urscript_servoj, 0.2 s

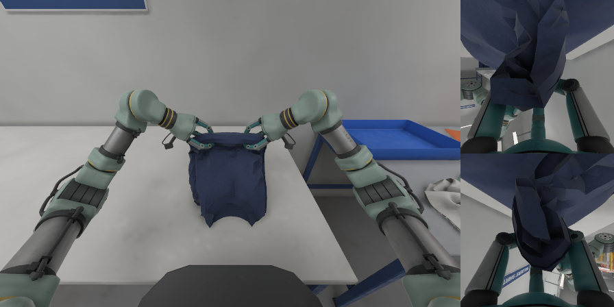R joints 71 29 -39 97 -130 98 74, 599 -62 209, 36 68 -64, -72 64 27, 7, tips 0 -8 145, 18 10 149, -6 0 146. L joints 69 29 -35 96 -131 101 71, 599 73 209, 36 -69 -63, 73 63 -27, 6, tips 0 9 146, 15 -9 148, -6 1 146. Torso joints 264. Base. Head 0 36. Camera 114 0 496, 81 0 -59, 0 -100 0
servoj([1.2386, 0.5074, -0.6799, 1.6884, -2.2657, 1.7050, 1.2963]) # right
rq_move(242) # right
set_thumb([0.000, -0.008, 0.145]) # right
set_index([0.018, 0.010, 0.149]) # right
set_middle([-0.006, 0.000, 0.146]) # right
servoj([1.2108, 0.5014, -0.6187, 1.6766, -2.2884, 1.7605, 1.2305]) # left
rq_move(245) # left
set_thumb([0.000, 0.009, 0.146]) # left
set_index([0.015, -0.009, 0.148]) # left
set_middle([-0.006, 0.001, 0.146]) # left
set_torso([0.264])
set_base([0.000, 0.000, 0.0000])
set_head([0.0011, 0.6216])

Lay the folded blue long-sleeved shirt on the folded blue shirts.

servoj([1.2326, 0.4910, -0.6875, 1.6411, -2.2685, 1.6782, 1.2646]) # right
rq_move(231) # right
set_thumb([0.000, 0.009, 0.135]) # right
set_index([-0.012, -0.007, 0.128]) # right
set_middle([0.019, -0.011, 0.128]) # right
servoj([1.2072, 0.4943, -0.6244, 1.6251, -2.2840, 1.7366, 1.1877]) # left
rq_move(229) # left
set_thumb([0.000, -0.008, 0.135]) # left
set_index([-0.014, 0.008, 0.128]) # left
set_middle([0.019, 0.011, 0.128]) # left
set_head([0.0022, 0.6218])
